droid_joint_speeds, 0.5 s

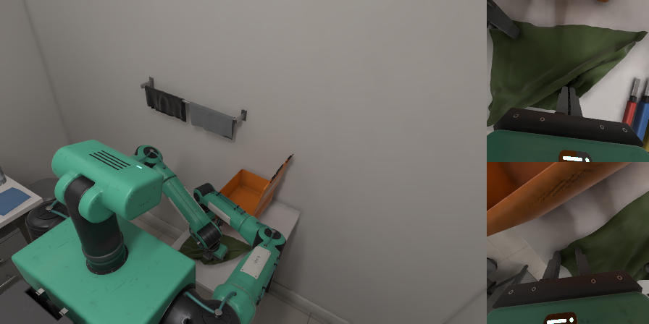R joints 70 0 -91 72 72 -84 92, 564 119 13, -3 0 -100, -31 -95 1, 30. L joints 84 12 -114 112 -122 74 -71, 461 -19 24, 27 1 -96, 1 -100 -1, 2. Torso joints 653. Base. Camera -135 -372 1063, 72 34 -61, 49 -86 10

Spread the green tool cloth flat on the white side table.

[0.00, 0.01, 0.00, 0.01, -0.01, 0.00, 0.02, 0.77, 0.00, 0.00, 0.00, 0.00, 0.00, 0.00, 0.00, 0.97, 0.000, 0.000, 0.000, 0.000]
